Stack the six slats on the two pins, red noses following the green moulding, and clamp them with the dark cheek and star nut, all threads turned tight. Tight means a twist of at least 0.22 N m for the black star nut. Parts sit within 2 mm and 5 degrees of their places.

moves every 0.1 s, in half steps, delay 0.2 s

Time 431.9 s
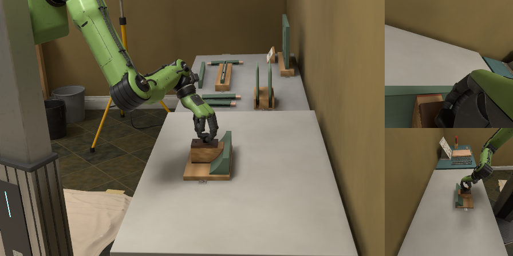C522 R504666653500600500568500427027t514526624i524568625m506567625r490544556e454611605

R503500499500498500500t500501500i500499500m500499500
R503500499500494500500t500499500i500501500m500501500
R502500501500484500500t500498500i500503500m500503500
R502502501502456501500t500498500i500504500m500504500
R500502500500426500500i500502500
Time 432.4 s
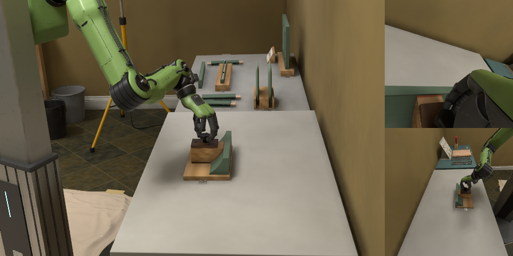C522 R504666653500600500572500431031t514523624i524569625m506568625r490544556e454610604

R499500497499402497500
R498500499500388496500
R498500499500382496500
R499500502500382500500t500502499
R499500502498382504500
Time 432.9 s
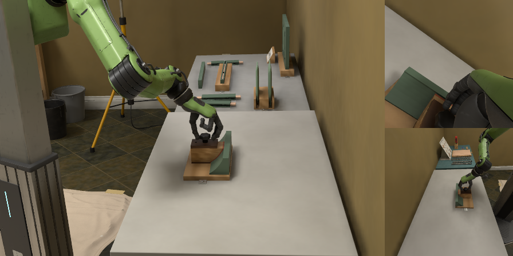C522 R505666653502600500600498508036t514520625i524571625m506571625r490544556e461590584

R498500504497384507500
R498502504497390505500
R497500501502402501500
R498498499506424496500
R499498497507450494500
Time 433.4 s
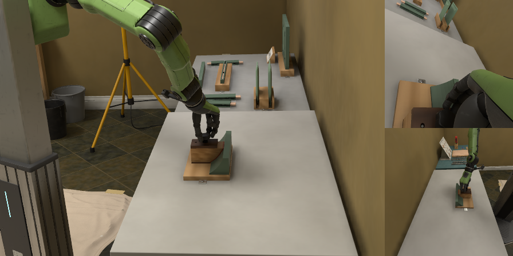C522 R504667653500600499548501588034t515522624i524571625m506571625r490544556e480563586

R499498497504474495500t500500501
hold
Rt500499500r500498504
Rt500499500i500501500m500501500r500499505
Rt501505500i500497500m500497500r500497510
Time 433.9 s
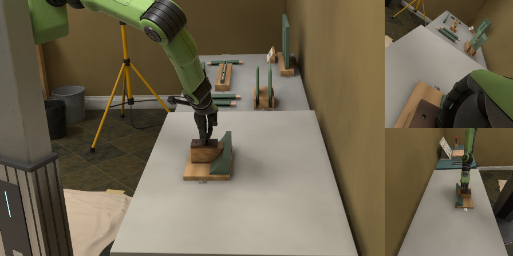C522 R504666653503600503526497597035t514522624i524571625m506571625r490543556e482561587

Rt501505500i500496500m500496500
hold
Rt500499500i500501500m500496500
Rt500503500i500499500m500499500
Rt501508498i499497499m500498499r500500498
Rt501514497i499494499m500496499r500500497
Rt501511498i499496499m500497499
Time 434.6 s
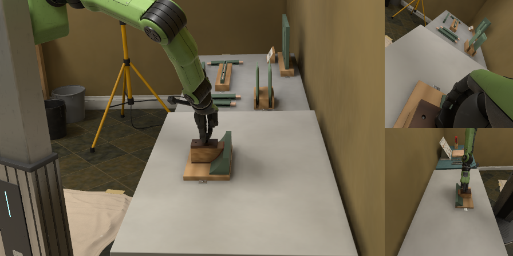C522 R504666653503600503526497596029t515524625i524569625m506568625r490540566e482561587

R499500502499504502500i500495499m500496499r500500497
R501500503496528505500r500500497
R501502503492554507500
R501502503496582505500t501511497r500501497
R502500501500600500500t502513497i499495499m499495499
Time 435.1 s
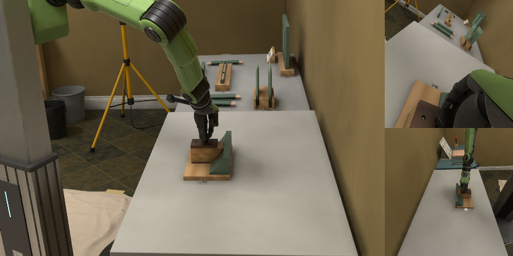C522 R504666653500600500544500590028t514525624i524568625m507568625r490540561e481562587

R501500498504608497500t503515496i499495499m499495498r500501497
R500500496504610495500r500501497
R500500500502608496500i499494499
R499500502498608499500r500501498
R501500503498608504500
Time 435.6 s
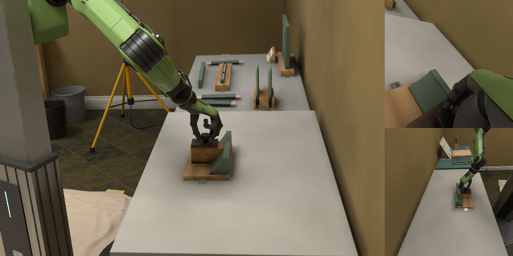C522 R504666653502600501598498518027t515526624i524568625m506567624r490542557e463585583

R504500502500608504500
R504500500499604502500
R503500499498592499500
R502500501498556499500
hold
